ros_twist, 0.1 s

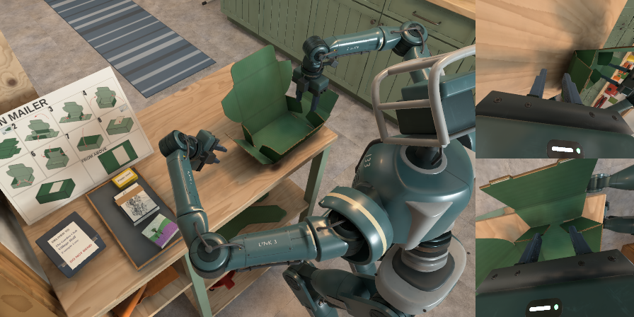R 452 -110 933, 0 0 -100, -100 0 0, 54. L 486 246 918, 1 -67 -74, 0 -74 67, 31. Base. Camera -90 662 1761, 48 -41 -77, -67 -75 -2

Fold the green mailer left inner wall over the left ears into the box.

right_twist: {linear: {x: 0.003, y: 0.033, z: -0.019}, angular: {x: 0.00, y: 0.00, z: 0.00}}
right_gripper: {position: 0.047}
left_twist: {linear: {x: 0.000, y: 0.000, z: 0.000}, angular: {x: 0.00, y: 0.00, z: 0.00}}
left_gripper: {position: 0.031}
cmd_vel: {linear: {x: 0.000, y: 0.000}, angular: {z: 0.00}}
